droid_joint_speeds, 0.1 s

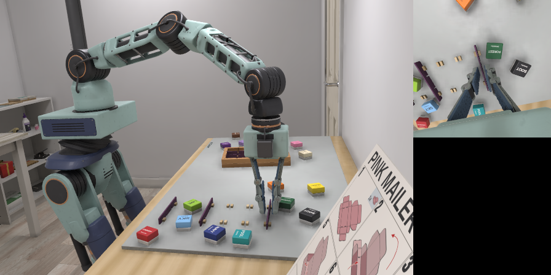R joints 10 74 -38 52 41 64 47, 628 -287 41, -1 0 -100, 100 1 -1, 16. Torso joints 424. Base. Camera 706 -1052 401, -26 93 -24, 97 25 -8

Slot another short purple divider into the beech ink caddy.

[0.01, 0.04, 0.02, -0.01, 0.01, -0.03, 0.00, 0.89, 0.000, 0.000, 0.000, 0.00]
